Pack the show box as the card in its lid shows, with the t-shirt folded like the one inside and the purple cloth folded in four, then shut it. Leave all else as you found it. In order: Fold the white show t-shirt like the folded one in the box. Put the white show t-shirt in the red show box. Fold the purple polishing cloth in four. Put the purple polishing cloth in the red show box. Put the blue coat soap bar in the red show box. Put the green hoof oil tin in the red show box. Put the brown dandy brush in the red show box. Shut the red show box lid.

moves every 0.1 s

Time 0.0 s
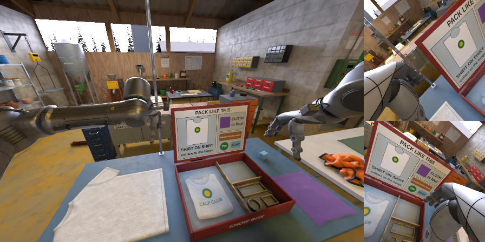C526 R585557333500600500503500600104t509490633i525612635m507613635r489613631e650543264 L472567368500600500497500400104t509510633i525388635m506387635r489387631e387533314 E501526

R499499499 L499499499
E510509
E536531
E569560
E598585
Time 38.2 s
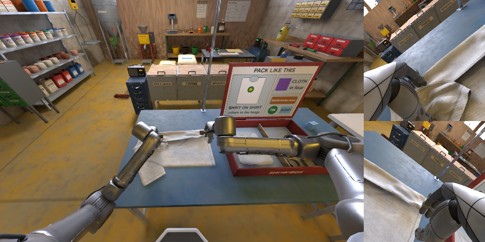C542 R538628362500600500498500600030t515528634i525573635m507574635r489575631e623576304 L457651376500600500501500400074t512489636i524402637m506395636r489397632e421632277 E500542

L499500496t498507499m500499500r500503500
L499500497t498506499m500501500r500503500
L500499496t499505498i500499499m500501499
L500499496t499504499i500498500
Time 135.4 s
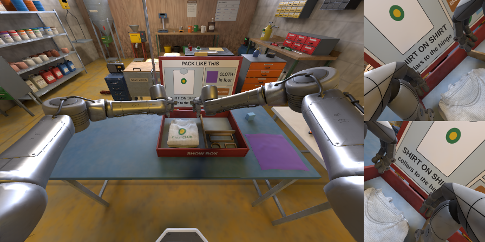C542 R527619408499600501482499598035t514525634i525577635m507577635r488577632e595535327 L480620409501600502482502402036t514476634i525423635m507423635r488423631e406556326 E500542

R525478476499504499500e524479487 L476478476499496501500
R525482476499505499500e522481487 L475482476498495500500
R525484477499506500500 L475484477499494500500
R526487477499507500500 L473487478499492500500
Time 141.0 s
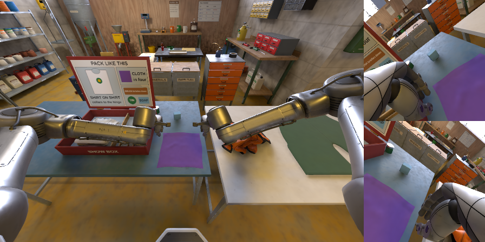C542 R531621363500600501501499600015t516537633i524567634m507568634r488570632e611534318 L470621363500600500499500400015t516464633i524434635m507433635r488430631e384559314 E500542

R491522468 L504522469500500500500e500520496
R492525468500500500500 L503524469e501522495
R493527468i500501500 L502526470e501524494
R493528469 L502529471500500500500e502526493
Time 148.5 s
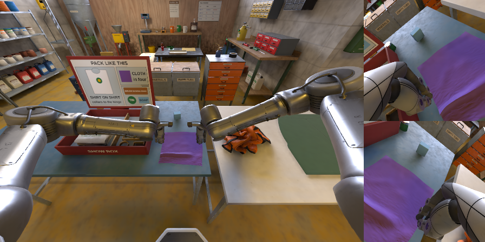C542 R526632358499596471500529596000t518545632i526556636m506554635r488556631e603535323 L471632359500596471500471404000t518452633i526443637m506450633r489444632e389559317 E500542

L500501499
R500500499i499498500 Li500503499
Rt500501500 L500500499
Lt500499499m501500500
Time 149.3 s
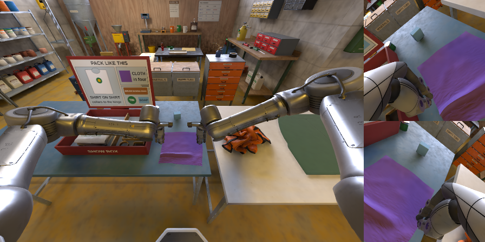C542 R526632358499596471500529596000t518544632i526555636m506554635r488556631e603535323 L471633359500596471500471404000t518454633i526444636m506445635r489444632e389559317 E500542

R499507490502500500500t497482501i501518501m501520501r500519501 L501507492503500500500t497520501i501482501m501478503r500483500
R499510488503500500500t497482501i500514500m500515500r500514500 L501509490504500500500t497520501i501481500m501485500
R500511487504500500500i499513499m500513500r500510499 L501510488504500500500i499487499m500488499r500490500
R500512487504500500500i499507499r500505499 L501512488503500500500t499505500i498494499r500493500
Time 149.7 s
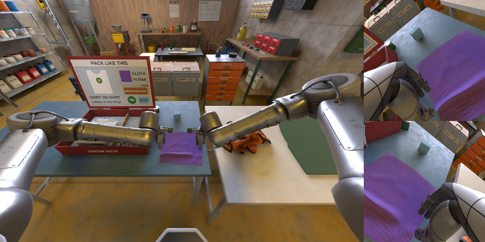C542 R526636354500597475500525597031t515526634i526572636m507573635r488574632e604540323 L472637356500597475500475403034t514475634i527424636m506427636r488427632e387563315 E500542

R499512487504500500500 L501512488503500500500
R499512487503500500500 L501511489504500500500i499500500m500499500e500510497
R499512487503500500500t500501501 L501511489504500500500
R499512487504500500500 L501511488503500500500t500499500i500501499
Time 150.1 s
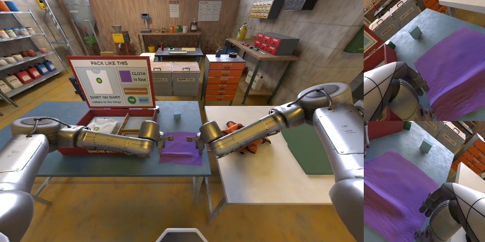C542 R526642349500598480500520598036t514524634i525577636m507576636r488577631e605546323 L472642352500598480500480402038t514476634i525422636m506423636r488423632e387568314 E500542

R499512486504500500500 L501512488503500500500
R500511486504500500500e498513500 L501511488504500500500
R500510488 L500510490503500500500
R499508491502500500500 L500507492502500500500
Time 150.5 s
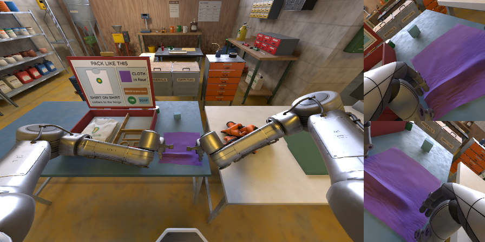C542 R525646345500599485500515599035t514525635i525577636m507576636r488577631e605552322 L472646348500599485500485401036t514476634i525423635m506423636r488423632e386574312 E500542

R500509493 L500508494501500500500
R500510495 L500510495501500500500
R500510497502500500500 L500511496502500500500
R500509497504500500500 L500509497503500500500
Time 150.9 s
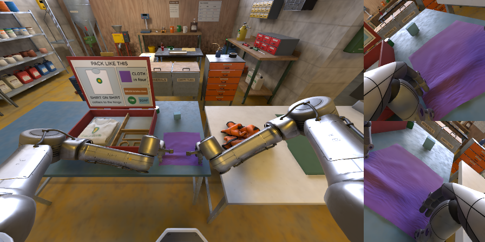C542 R525651343500599487500513599035t514525635i525577636m507576636r488577631e605557322 L472651346500599487500487401036t514475634i525423635m506423636r488423632e386577310 E500542

R500507497505500500500 L500507498505500500500
R501505498505500500500 L500505498506500500500
R501506498504500500500 L500505498504500500500i500500501m501499500
hold
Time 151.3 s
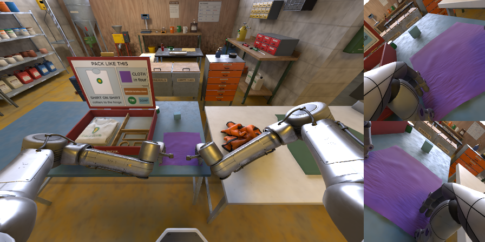C542 R525653343500600494500506600034t514525635i525576635m507575635r488577631e605561322 L472653346500600494500494400035t514475634i525424635m506424635r488423632e386581309 E500542

hold
Rm499502501 Li500499501
Ri499502501 Li500498501m500499501
R501504498500500500500m500503501 L500504498501500501500
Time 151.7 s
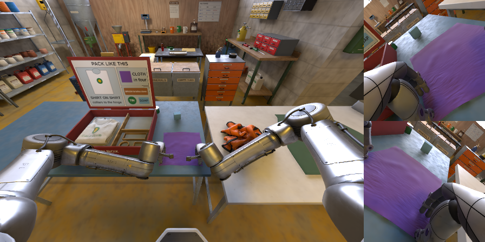C542 R525653344500600496500504600034t514525635i525575635m506575635r488577631e605561322 L472653346500600495500495400035t514475634i525425635m507424635r488423632e386581309 E500542

R501504498502500500500 L500504498503500501500i500497501
R501504498502500500500m500504501 L500504498502500500500
R501504498i500503500 Li500496500m500498500
hold
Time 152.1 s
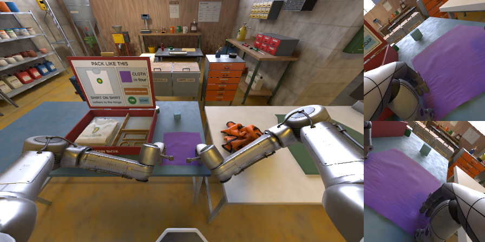C542 R525653343499600499500501600034t514526634i524576635m506576635r488577631e605563321 L472653346500600499500499400035t514475634i524425635m507424635r488423632e386583308 E500542

Ri501503500
Rt500501499 Lr500501500
R501504500t501505500i500497501m500497501r500496500 Lt501497501i500502501m500503501r500505500
R501504501m500496501 L500503501t501496501i500503501m500504501r500506500
R501504501i500496500r500495500 L499503502t501495500i500504500m500504500r500506500e502497503
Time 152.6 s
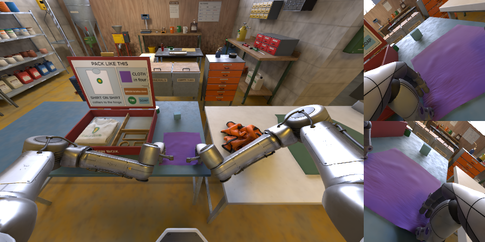C542 R525653344499600499500501600028t515529634i524574636m506574635r488574631e605563321 L472653347500600499500499400031t515474635i524426635m507426635r488427632e386583308 E500542

R501504501t501505500i500494500m500495500r500495500 L499504502t501494500i501505500m500505500r500506500
R501504501m500495500 Lt501494500i501505500m500505500r500506500
Rt501505500i500495500m500496500r500495500 L500503501m500504500r500506500
R501504500t501505500i500494500m500496500r500495500 L500504501t501493499i500505500m500505500r500506500
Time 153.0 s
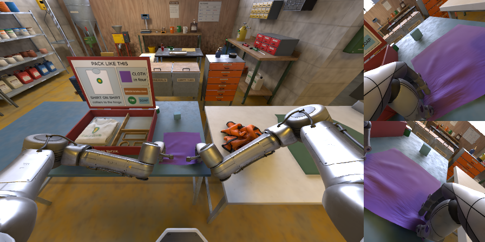C542 R525653345499600499500501600018t516534635i525568636m506568635r488568631e605562322 L472653348500600498500498400022t515470635i525432635m507432635r488435632e386581309 E500542

R501504501t501505500m500496500r500495500 L500504502t500498499i500505500m500505500r500506500
R501504501t501505500i500494500m500496500r500495500e497498502 Li500505500m500505500r500506500
R501504501t501505500i500494500m500496501r500495500 L500504501i500505500m500505500r500506500
R501504501t501505500i500494500m500496501r500495500 L499504501t500499500i500505500m500505500r500506500
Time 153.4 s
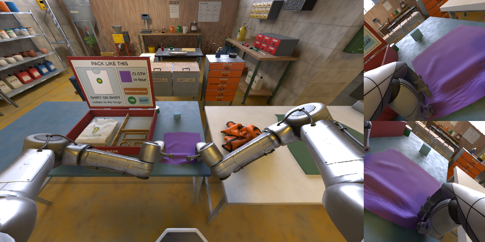C542 R525653346499600499500501600008t516538635i525562636m506563635r488562631e605561322 L472653349500600498500498400016t515469634i525437636m507437635r488442632e387581309 E500542

R501504501t501506500i500494500m500495500r500495500 L499504501i500505500m500505500r500506499
R501504501t501506500i500494500m500495500r500495500 L499504501i500506500m500505500r500505499
R501504501t501506500i500494499m500495500r500495500 L500504501i500506500m500505500
Rt500502499i500494498m500495500r500495500 Li499500500m500505500
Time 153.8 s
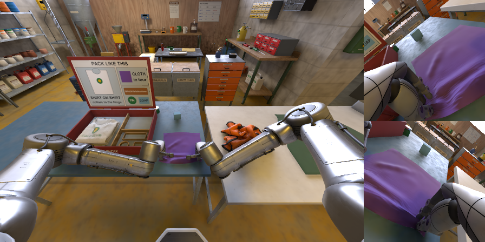C542 R525653347499600498500502600000t517540636i526557636m506557636r488555631e605561322 L472653350501600498500498400010t515469635i525443636m507444636r488449631e387581309 E500542

Ri500496499m500494500r500496500 Lm500506500
Rt501508498i499496499m500498499 L499504499t501487497i499507497m500503498
Rt503525492i497489496m500496497 Lt503473491i497516494m499505496
Rt505539484i495481492m500493495 Lt505463483i495522490m499508494
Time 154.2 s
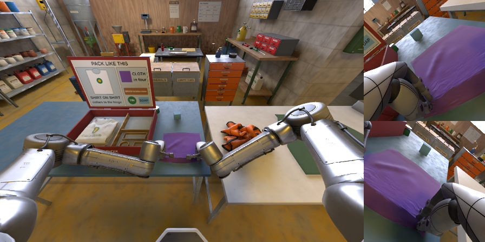C542 R525653347499600498500502600000t517541636i526555636m506556636r488552631e605561322 L472653350500600498500498400000t517461633i524447635m506447634r488449631e387581309 E500542

Rt506545476i493477488m499489493 Lt504465483i495521490m499509495
Rt506544476i494477488 Lt504466484m499510495
Rt506544477m499488494 Lt504466484i494521490m499511495
Rt506542478 Lt504465483i494521489
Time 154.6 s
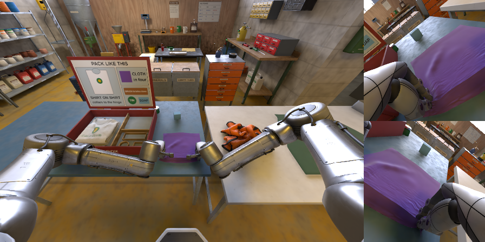C542 R525653347499600498500502600000t517544635i526555636m505555634r488552631e605561322 L472653349500600498500498400000t517460633i525449635m506447634r488449631e387581309 E500542

Rt506542478 Lt504465483i494522489m500512495
Rt506541478 Lt504464482m499512494
R500502500499500499500t506541478 L499500500499500501500t504467483i494518490m500512494
R500494501497500499500t506541478 L500494501497500501500t504467483
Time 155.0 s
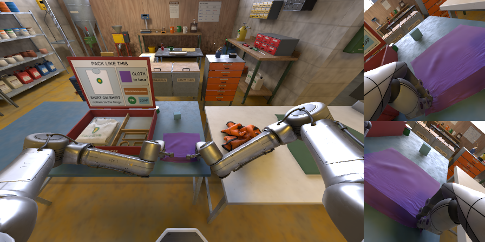C542 R525652347500600497500503600000t517544635i526556636m505555635r488552631e604561322 L472653349500600497500497400000t518456632i525450634m504449635r488449631e387581310 E500542

R500486503495500500500t506541478 L500487503495500500500t504468483
R500480505493500500500t506541478 L500482504494500500500t504469484m502511494
R501479506493500500500t506541478 L500482505493500500500t503470484
R500481508493500500500t506541478e497474504 L501484507493500500500t503470484e503480510
